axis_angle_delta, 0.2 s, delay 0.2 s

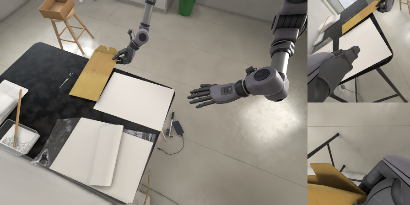R 220 -409 18, 77 -63 0, 0 0 -100, 0, tips 14 41 123, 21 51 125, 5 51 124, -11 40 60, -27 37 55. L 339 189 133, 0 0 -100, -27 96 0, 29, tips 55 -104 74, 30 -143 97, 5 -153 102, -20 -145 98, -44 -122 85. Base. Camera 722 59 726, -41 -16 -90, -39 92 1

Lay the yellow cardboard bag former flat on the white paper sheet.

right position: 0.0 0.1 3.1; rotation: -0.65 -0.76 0.04 0.2; thumb: 0.7 4.0 -2.5; index: -0.2 -2.4 -1.3; middle: 0.0 -1.8 -1.2; ring: 0.0 0.1 -0.3; little: 0.0 0.1 -0.2
left position: 0.0 0.0 0.0; thumb: 0.0 0.0 0.0; index: 0.0 0.0 0.0; ring: 0.0 0.0 0.0
base: 0.0 0.0 0.0
